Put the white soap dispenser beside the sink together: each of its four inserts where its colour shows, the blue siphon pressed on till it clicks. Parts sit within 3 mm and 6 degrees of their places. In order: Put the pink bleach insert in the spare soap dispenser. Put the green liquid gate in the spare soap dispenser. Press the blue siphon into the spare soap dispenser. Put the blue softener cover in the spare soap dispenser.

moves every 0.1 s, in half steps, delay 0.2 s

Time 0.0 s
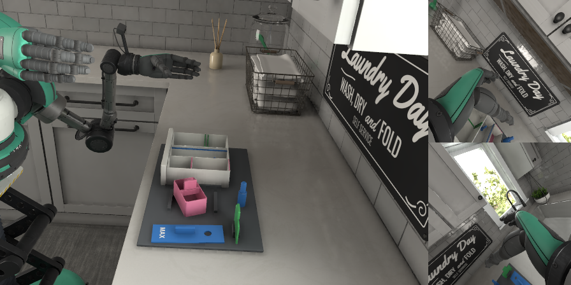C528 R449542405590518539542479412096t515488623i521606624m504606625r487607622l472604602e378597347 L482583516577504437437501422096t515512623i521394624m504394625r487393622l472396602e408661550

hold
B503496500
B511487500
B520476500
L508502490 B527467500
B530464500
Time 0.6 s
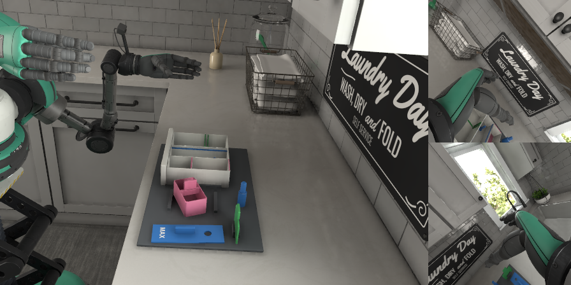C528 R452542401590517539542478412096t515488623i521606624m504606625r487607622l472604602e382597342 L485582512578503437437501422096t515512623i521394624m504394625r487393622l472396602e412661545

B527468500
R496496504 B518478500
B507491500
hold
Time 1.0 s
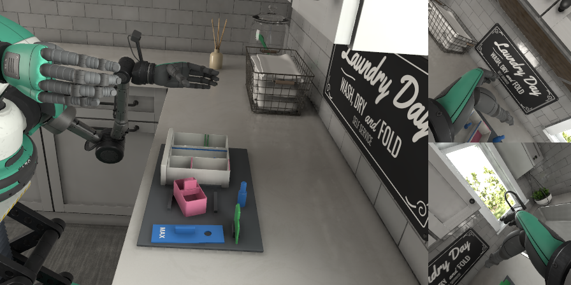C528 R465543384590518539543479412096t515488623i521606624m504606625r487607622l472604602e392598329 L498583496577505437437501422096t515512623i521394624m504394625r487393622l472396602e423661532

hold
hold
hold
hold
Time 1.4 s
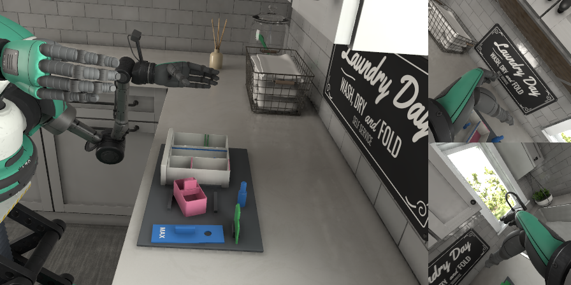C528 R463542387590517539542478412096t515488623i521606624m504606625r487607622l472604602e392597329 L496582498578504437437501422096t515512623i521394624m504394625r487393622l472396602e422661532

hold
hold
hold
hold
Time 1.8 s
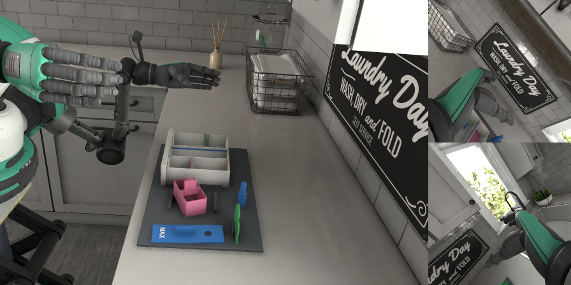C528 R464542386590517539542479412096t515488623i521606624m504606625r487607622l472604602e393597329 L497583497578504437437501422096t515512623i521394624m504394625r487393622l472396602e423661532

hold
hold
Li501500500r500508501l500501501
Li502500500m501500500r500538496l502520507
Lm502500500r502563471l505552498
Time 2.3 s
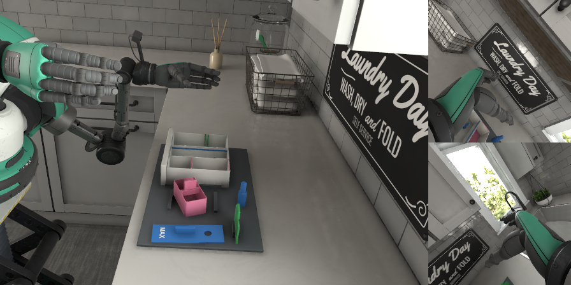C528 R464542386590518539542479412096t515488623i521606624m504606625r487607622l472604602e393597329 L497583497578504437437501422096t515512623i521394624m504394625r487393622l472396602e423661532

Li502500500r502553450l507562471
Lr502526452l505541452
Lr501504473l502513464
Ll500500483
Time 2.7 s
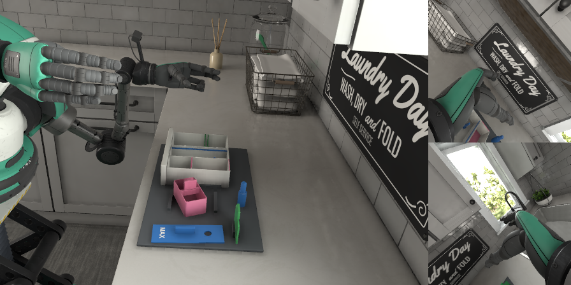C528 R464542386590518539542479412096t515488623i521606624m504606625r487607622l472604602e393597329 L497583497578504437437501422096t515512623i524395624m506394625r489459583l478458588e423661532

hold
L500500498502502500500t500495501i500508501m500506500r500500499l500499497
L500502494504506500500t500489501i500514501m500511500
L500508488508512498500t500489501i500514500m500512500
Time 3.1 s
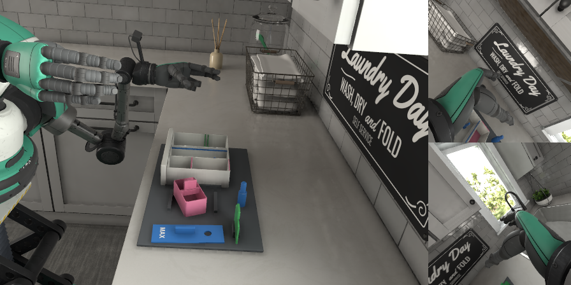C528 R464542386590518539542479412096t515488623i521606624m504606625r487607622l472604602e393597329 L497583497577504437437501423096t515512623i524395624m506394625r490460567l478462561e423661532

L500514482514520496500t500487500i500511500m500512500
L502518476520528496500t500488500i500512500m500512500
L502518470522530496500t500488500i500513500m500512500
L502520470522532496500t500487500i500512500m500512500
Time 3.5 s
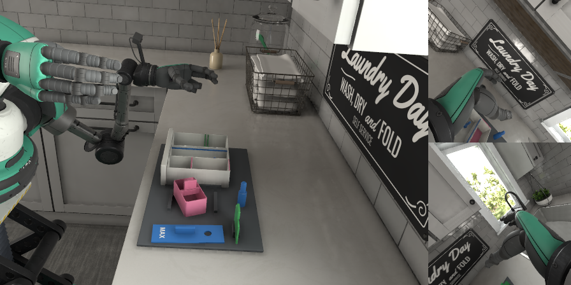C528 R464542386590518539542479412096t515488623i521606624m504606625r487607622l472604602e392597329 L497585494570508429429508430071t515497624i524412625m506409625r490460566l478461560e420662535

L502520468522532496500t500489500i500511500m500512500
L502520470522532496500t500490500i500505500m500512500
L502520468522532496500t500492500i500504500m500505500
L502518468522532496500t500497500i500502500m501504500
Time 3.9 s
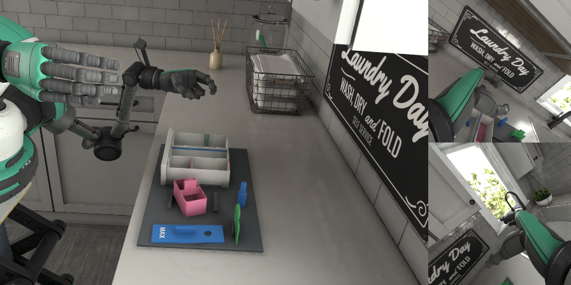C528 R464542386590518539542479412096t515488623i521606624m504606625r487607622l472604602e392597329 L497590487553519417415520451041t515482624i524428625m506425625r490460566l478461560e418661540

L502518468522532496500t500497500
L502518468522532494500t501491498i499506499m500506498r500500499l501500499
L502520466522532494500t500499500i500501500m500501500r500500499l501500500
L502518466522532496500t500501500i500499500r501500500
